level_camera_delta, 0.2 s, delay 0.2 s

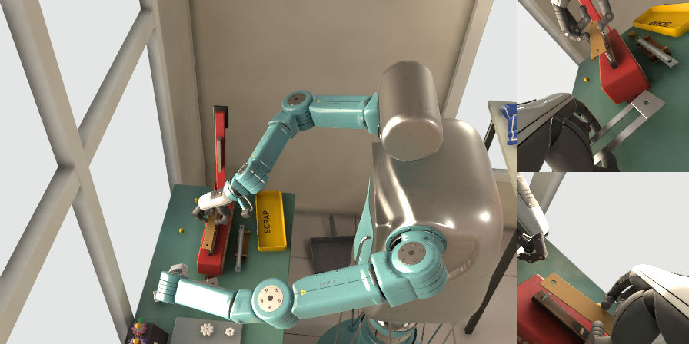R -135 1219 1026, -8 100 1, -99 -8 12, 11, tips 17 28 107, 18 62 108, 6 44 67. L -199 1306 849, 7 100 3, 23 2 -97, 18, tips 17 -24 106, 17 -69 108, 6 -45 63. Base. Camera 2119, 0 70 71, 100 0 0

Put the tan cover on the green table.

R427508461500509498496t500502499i501497499m500500500 L500500500500500500485t500494498i501508497m500500500 B500500500
